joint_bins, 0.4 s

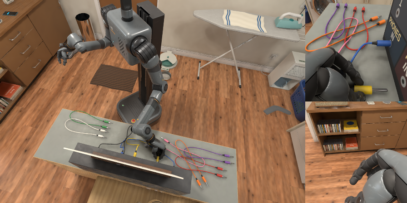R joints -6 21 -19 135 -14 -96 104, 484 -255 169, 46 30 -83, 32 -93 -16, 11, tips 17 27 124, 25 65 125, 6 44 75, -13 40 67. L joints -19 14 28 99 -20 -84 140, 250 667 13, 37 44 -82, 88 -45 15, 1, tips 17 -34 123, 24 -58 124, 6 -44 65, -13 -41 58. Torso joints 713. Base. Camera 456 823 1076, -32 -41 -85, -83 56 5

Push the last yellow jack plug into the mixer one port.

128 128 128 128 128 128 128 30 128 128 128 128 128 128 128 128 128 128 128 128 127 128 129 132 128 125 126 0 128 127 128 128 129 128 128 127 128 128 128 128 128 128 128 128
